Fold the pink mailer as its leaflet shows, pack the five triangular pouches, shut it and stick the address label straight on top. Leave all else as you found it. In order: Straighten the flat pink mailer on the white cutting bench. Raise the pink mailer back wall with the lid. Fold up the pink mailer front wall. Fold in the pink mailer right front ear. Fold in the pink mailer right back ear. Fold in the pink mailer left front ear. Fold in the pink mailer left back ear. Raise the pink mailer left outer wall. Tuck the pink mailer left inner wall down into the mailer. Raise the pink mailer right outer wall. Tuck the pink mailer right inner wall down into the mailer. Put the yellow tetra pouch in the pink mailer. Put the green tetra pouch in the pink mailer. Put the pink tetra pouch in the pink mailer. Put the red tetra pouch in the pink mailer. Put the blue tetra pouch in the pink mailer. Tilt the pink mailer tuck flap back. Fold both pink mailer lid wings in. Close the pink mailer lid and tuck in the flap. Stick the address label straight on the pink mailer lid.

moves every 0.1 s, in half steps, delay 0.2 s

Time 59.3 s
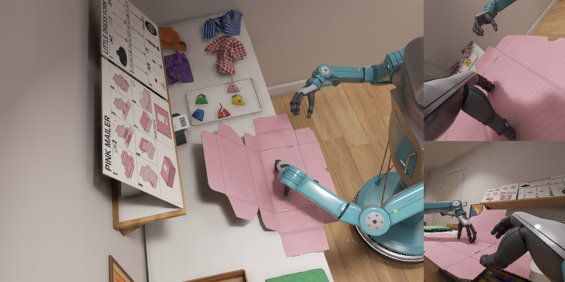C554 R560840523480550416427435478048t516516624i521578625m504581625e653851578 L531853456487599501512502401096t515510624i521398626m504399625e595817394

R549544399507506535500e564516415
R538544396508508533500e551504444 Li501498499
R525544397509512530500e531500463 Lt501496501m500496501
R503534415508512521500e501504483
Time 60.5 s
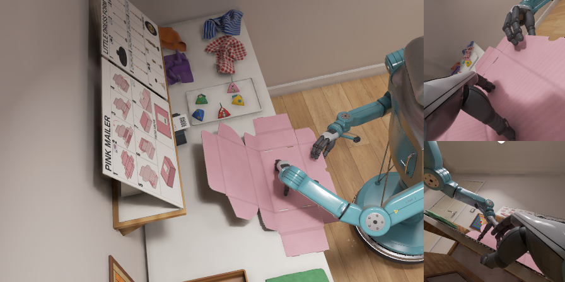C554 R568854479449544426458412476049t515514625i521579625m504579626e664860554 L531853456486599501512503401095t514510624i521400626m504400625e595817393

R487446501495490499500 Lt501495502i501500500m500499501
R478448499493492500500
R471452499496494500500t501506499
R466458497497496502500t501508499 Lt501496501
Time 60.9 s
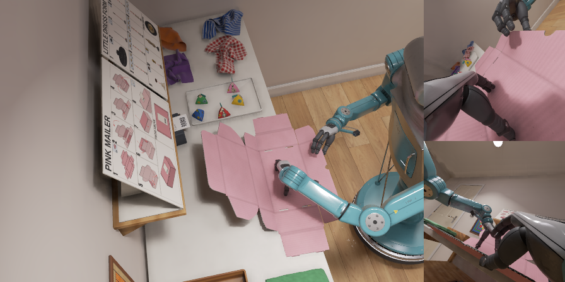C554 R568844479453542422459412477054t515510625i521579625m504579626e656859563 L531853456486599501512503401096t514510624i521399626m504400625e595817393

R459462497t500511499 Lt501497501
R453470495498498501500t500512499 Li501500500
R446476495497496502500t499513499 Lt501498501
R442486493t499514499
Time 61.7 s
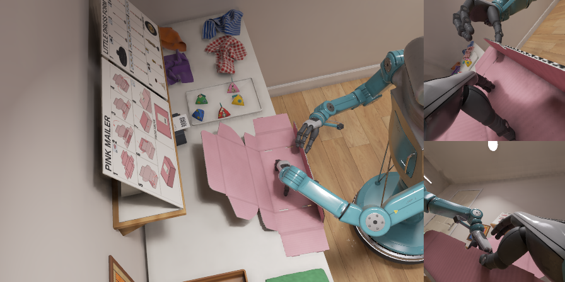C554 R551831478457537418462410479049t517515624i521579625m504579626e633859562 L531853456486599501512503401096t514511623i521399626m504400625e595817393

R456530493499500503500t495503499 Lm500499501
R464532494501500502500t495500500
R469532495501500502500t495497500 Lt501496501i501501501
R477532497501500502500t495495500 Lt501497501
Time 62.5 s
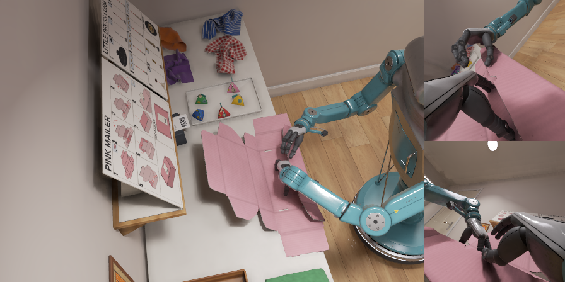C554 R538838476457535417465409479038t520526623i521579625m504579626e627861551 L531853456486599501513502401096t513511623i520399626m504400625e595817393

R485524495t486479501
Rt485477501
Rt484474500
Rt483472500 Lm501499501
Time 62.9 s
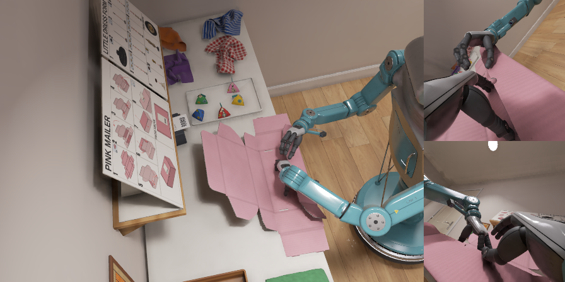C554 R537839476457535417465409479037t521527623i521579625m504579626e626861550 L531853456486599501513503401096t513511623i520399625m503399625e595818393

Rt482470499
Rt481469498
Rt480467497
Rt480467497
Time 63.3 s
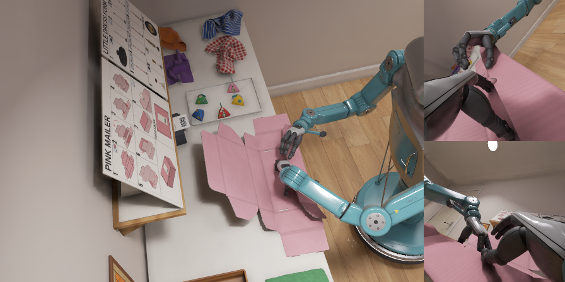C554 R537839476457535417465408480040t519524623i521579625m504579626e626861550 L531853456486599501513502401096t513511623i520398625m503399625e595818393

Rt480467496
Rt480466495
R492524498
R503506501
R519490505503502498500t481470495
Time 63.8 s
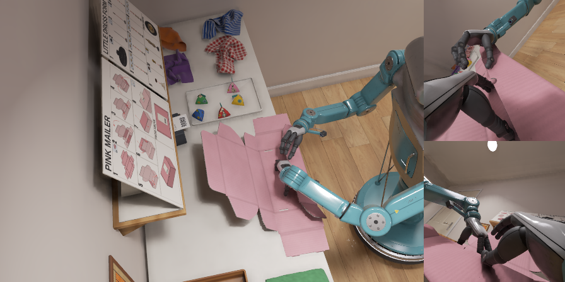C554 R537838476457535416465408480042t518522624i521579625m504579626e626861550 L531853456486599501513502401096t513511623i520398625m503399625e595818393

R536478509502502496500t485477495
R555480514502502496500t490486495
R567486523502502496500t496496497
R566498544500502496500t501503499
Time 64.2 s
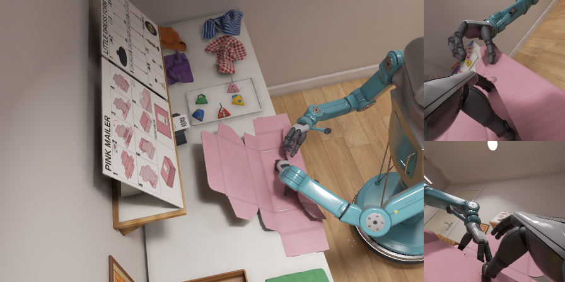C554 R542834477457536417464409479064t503500622i521579625m504579626e627859558 L531853456486599501513502401096t514511623i521398625m504399625e595818393

R555510572499502494500t505507501
R534518576497504488500t511511503
R511522557496508477500t512513504
R495524538494512471500t509511503e502452573
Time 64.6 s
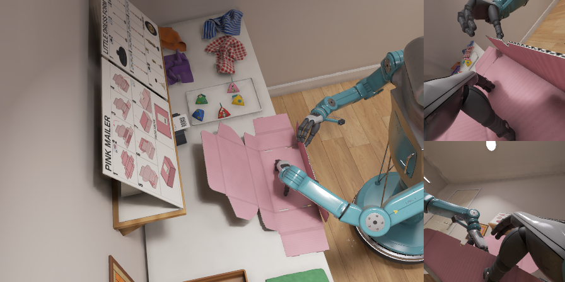C554 R555832486456538418460410480065t502499620i521579625m504579626e640856571 L531853456486599501513503401096t514511623i521398626m504399625e595817393

R492520533492510472500t505507502e504466549
R490520538488512465500t502504501e543514479
R485530553486520453500e570546426
R479538566485526444500t501501500e565546414
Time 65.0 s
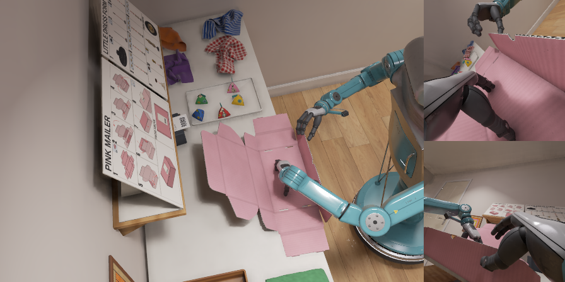C554 R557836496458542420444418487052t514512624i521579625m504579626e644849582 L531853456486599501513502401096t514511623i521399626m504400625e595817393

R479538571483526440500
R479538571483526440500
R480538568483526440500
R484530551488520453500
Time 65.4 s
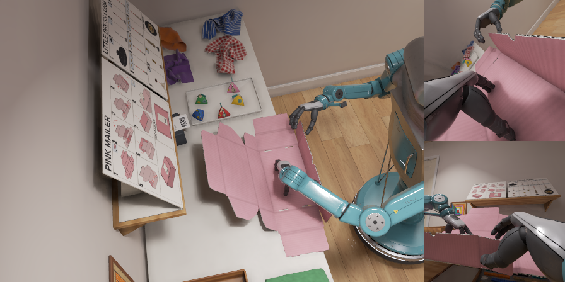C554 R554842509462548421417444506050t515514625i521579625m504579626e656858567 L531853456486599501513503401096t514511623i521398626m504400625e595817393

R489514525496510477500
R494504506499502494500
hold
hold
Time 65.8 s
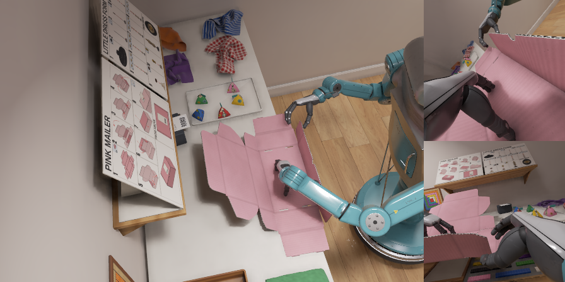C554 R552847520467552421406474522050t515514625i521579625m504579626e656860562 L531853456486599501513503401096t514511623i521398626m504400625e595817393

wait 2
R495504499
hold
R495504499
hold
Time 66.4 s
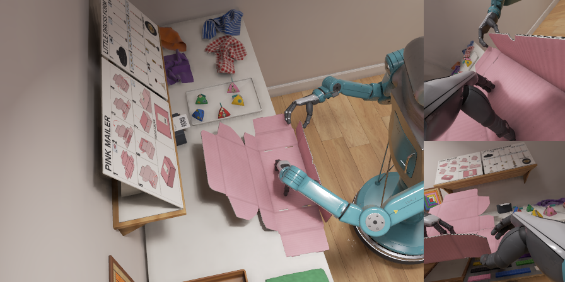C554 R552847520467552421406474522050t515514625i521579625m504579626e655860562 L531853456486599501513503401096t514511623i521398626m504400625e595817393

hold
hold
R472504491502498499500
R448504482502494499500
R440504478502490499500
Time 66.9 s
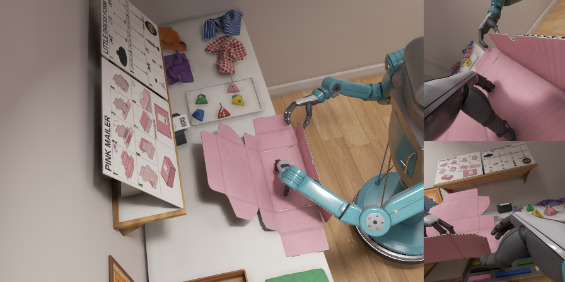C554 R551848520467552421406474522050t515514625i521579625m504579626e655860562 L531853456486599501513502401096t514511623i521398626m504399625e595817393

R441504475503490498500
R444502468505490497500
R450502463504488495500
R457502456504488495500
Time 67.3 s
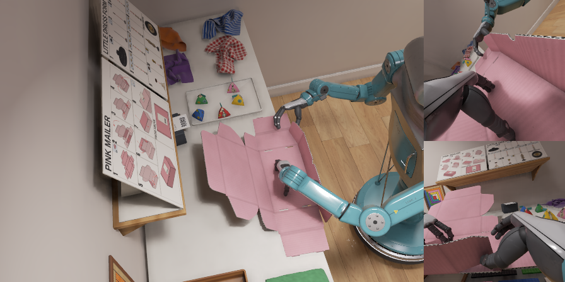C554 R539848515473554420405474515051t515513624i521579625m504579626e641860563 L531853456486599501513503401096t514511623i521398626m504400625e595817393

R465502449505488497500
R475502443507488496500t500502500
R486500441508486498500e459496471
R496500439508486498500
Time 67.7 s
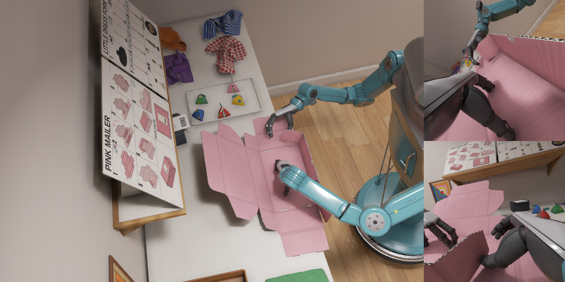C554 R531848505482557420403477505051t515513624i521579625m504579626e627858561 L531853456486599501513503401096t514511623i521398626m504400625e595817393

R506502440510484497500
R517504443511482496500t501501500
R528506449512478497500
R537504457515472498500
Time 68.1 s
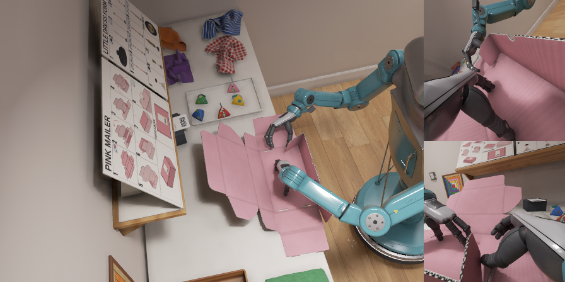C554 R532848492493563423402479492049t514515624i521579625m504579626e620857555 L531853456486599501513503401096t514511623i521398626m504400625e595817393

R539504467518470499500t501499500
R525502483513480499500t502499500
R503502498504494500500t502498500
R476498526496508498500
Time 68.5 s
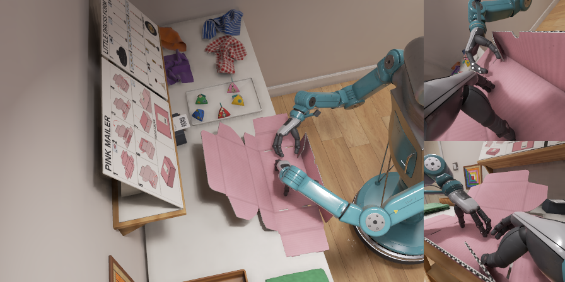C554 R540849484508571430406482472048t515516624i521579625m504579626e615855556 L531853456486599501513503401096t514511623i521398626m504400625e595817393

R454492551491518496500
R448488566492518495500t500498500
R452488571496514493500
R456490575500508493500t499499500
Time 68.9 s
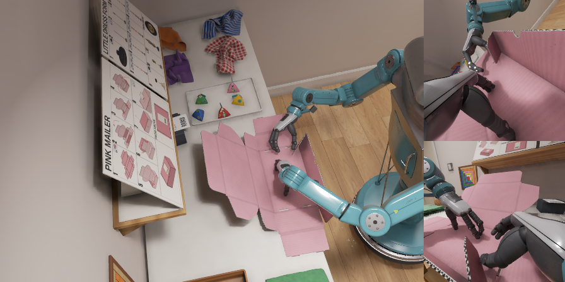C554 R535847491504569428404483479049t516515624i521579625m504579626e614854558 L531853456486599501513503401096t514511623i521398626m504400625e595817393

R458490578504504491500t499500500
R458490578504502488500
R452490575503500486500
R432486566504498472500
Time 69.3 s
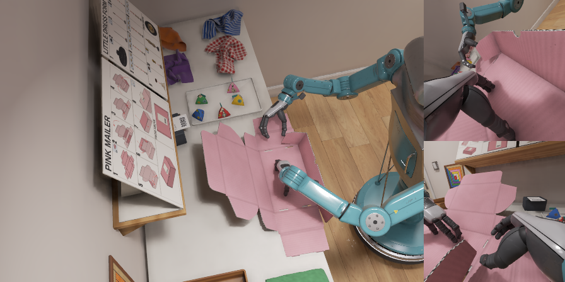C554 R527844507504569428402489484050t516514624i521579625m504579626e610849564 L531853456486599501513503401096t514511623i521398625m504400625e595817393

R411480553506498459500
R406496526505498465500
R417520494504500476500
R449538454503500486500
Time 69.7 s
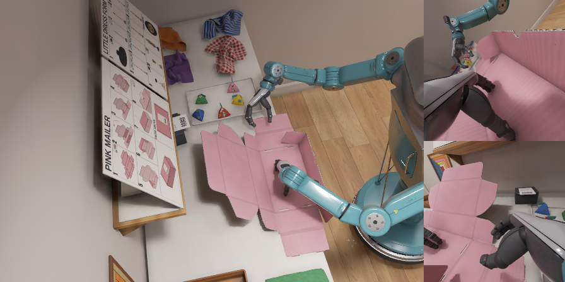C554 R512840521520568430402511482050t515514624i521579625m504579626e595836567 L531853456486599501513503401096t514511623i521398625m504400625e595817393

R478538429502500496500
R514520445503498505500
R545502462503492510500
R559496474506480518500i504494501
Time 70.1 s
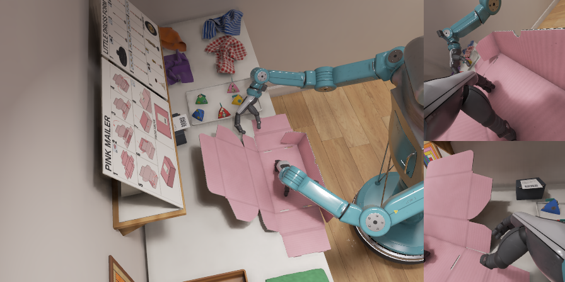C554 R503845514525568431403518483052t515514624i518582625m504579626e584826558 L530853456486599501513503401096t516512623i521400626m504402625e595817393

R561500477510468524500i505490501
R558506472514458531500i505488501
R545506478516458539500i502494500
R533502485517458544500i500501500
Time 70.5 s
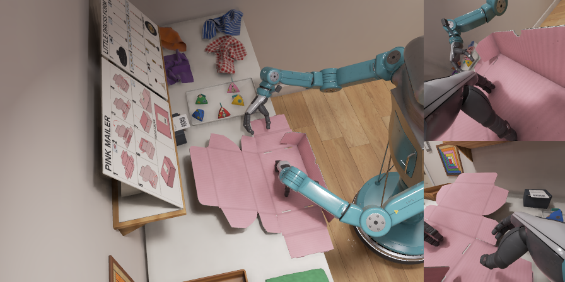C554 R514843511522576439404504471051t515514624i521580626m504579626e590833562 L531853456486599501513503401096t516513623i521400626m504403625e595818393

R525502480517460544500
R518502475516460542500
R512502474514460543500
R506502471515462545500
